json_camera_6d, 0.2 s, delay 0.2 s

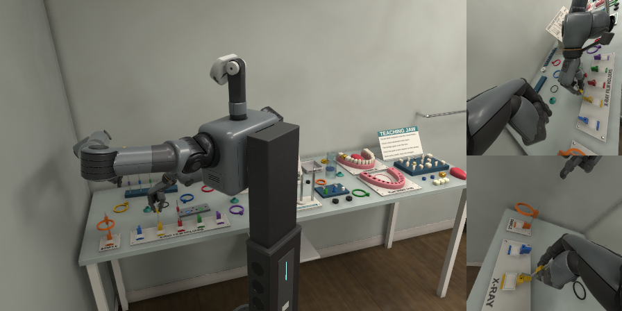R -336 236 1511, 3 96 29, -98 -3 22, 0, tips 17 36 124, 24 56 125, 6 45 63, -14 43 56. L -479 119 1410, 5 92 39, -38 37 -84, 0, tips 24 -43 81, 23 -47 124, 6 -44 75, -13 -40 67. Base. Camera 1754, -4 -92 -40
{"right": {"position": [-0.336, 0.236, 1.511], "rotation": [-0.217, 0.287, -0.933, -0.976, -0.033, 0.217], "gripper": 0.000, "thumb": [0.017, 0.036, 0.124], "index": [0.024, 0.056, 0.125], "middle": [0.006, 0.045, 0.063], "ring": [-0.014, 0.043, 0.056]}, "left": {"position": [-0.479, 0.119, 1.410], "rotation": [0.922, 0.108, -0.371, -0.384, 0.374, -0.844], "gripper": 0.000, "thumb": [0.024, -0.043, 0.081], "index": [0.023, -0.047, 0.124], "middle": [0.006, -0.044, 0.075], "ring": [-0.013, -0.040, 0.067]}, "base": [0.000, 0.000, 0.000]}

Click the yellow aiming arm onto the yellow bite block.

{"right": {"position": [-0.336, 0.236, 1.509], "rotation": [-0.216, 0.288, -0.933, -0.976, -0.031, 0.217], "gripper": 0.000, "thumb": [0.024, 0.061, 0.114], "index": [0.022, 0.030, 0.112], "middle": [0.006, 0.045, 0.063], "ring": [-0.013, 0.042, 0.057]}, "left": {"position": [-0.479, 0.119, 1.410], "rotation": [0.922, 0.108, -0.371, -0.384, 0.374, -0.844], "gripper": 0.000, "thumb": [0.024, -0.044, 0.080], "index": [0.023, -0.048, 0.124], "middle": [0.006, -0.044, 0.075], "ring": [-0.013, -0.040, 0.067]}, "base": [0.000, 0.000, 0.000]}
